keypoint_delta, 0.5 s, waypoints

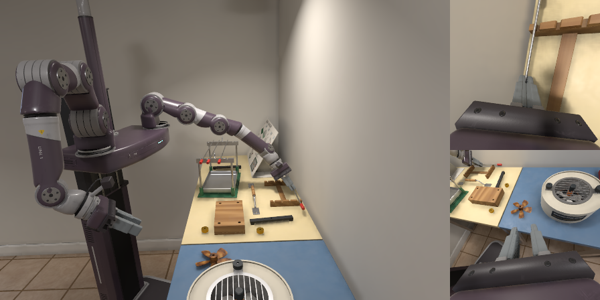R -270 412 644, 72 64 27, 36 0 -93, 26. L 303 594 1210, 53 78 -34, -83 56 1, 4. Base. Camera 631, -2 30 95, 100 5 0

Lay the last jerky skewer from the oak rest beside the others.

R500500500 L493304529497499494490504492 B500500500
